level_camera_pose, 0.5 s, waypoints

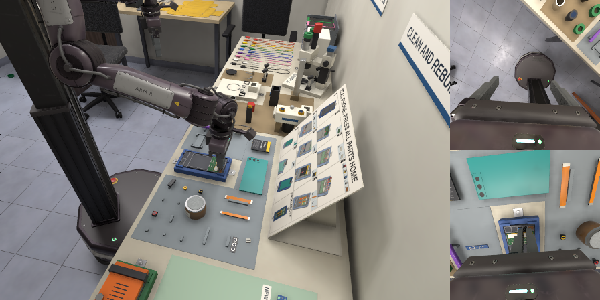R 0 602 596, 0 100 0, -25 0 -97, 6. L -263 416 1051, 0 100 0, 31 0 -95, 110. Base. Camera 652, 1 68 74, 100 -2 0
R500651399500600500475500403006 L434604513500600500531500405110 B500500500

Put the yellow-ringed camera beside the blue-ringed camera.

R486653379500600500475500403022 B500499500
